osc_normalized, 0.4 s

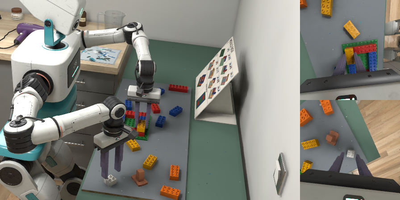R 364 -361 61, 0 0 -100, -64 -77 0, 48. L 437 -35 55, 1 0 -100, -100 0 -1, 30. Base. Camera 517 -1508 1024, -3 87 -50, 99 9 9

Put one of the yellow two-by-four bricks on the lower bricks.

[0.000, 0.000, 0.000, 0.000, 0.000, 0.000, 0.24, -0.003, 0.005, -0.049, 0.000, 0.000, 0.000, 1.00, 0.000, 0.000, 0.000]
